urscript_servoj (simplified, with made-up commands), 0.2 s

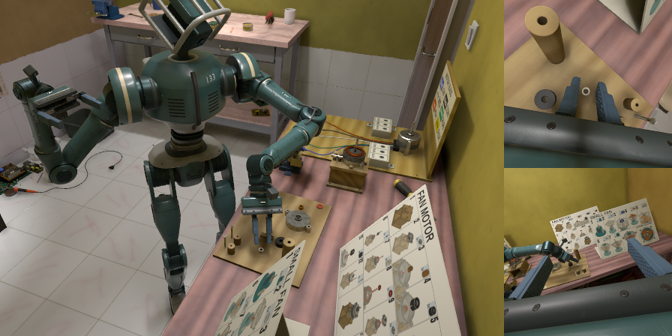R joints 1 43 76 138 -69 86 -1, 282 -352 380, 85 53 -7, 53 -85 -2, 110. L joints 77 23 -86 89 -130 64 53, 591 28 60, 55 -20 -81, -33 -94 1, 24. Torso joints 472. Base. Camera 1212 -329 804, -73 37 -57, 44 90 3
right: servoj([0.0247, 0.7552, 1.3197, 2.4167, -1.1980, 1.4966, -0.0178])
right: rq_move(0)
left: servoj([1.3360, 0.4098, -1.5055, 1.5539, -2.2647, 1.1158, 0.9297])
left: rq_move(199)
set_torso([0.472])
set_base([0.000, 0.000, 0.0000])

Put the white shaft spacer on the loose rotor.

left: servoj([1.3355, 0.4068, -1.5229, 1.5459, -2.2687, 1.0990, 0.9386])
